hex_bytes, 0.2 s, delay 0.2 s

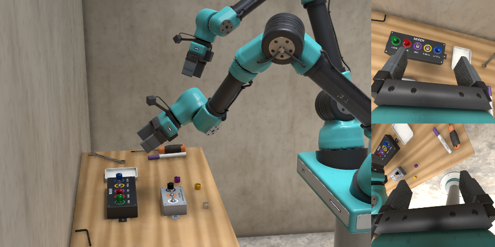R 18 520 2115, -34 93 -15, 30 26 92, 94. L -132 657 1803, -81 58 -14, -17 0 99, 94. Camera 839, 0 32 95, 100 1 0

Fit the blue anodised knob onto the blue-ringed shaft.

done
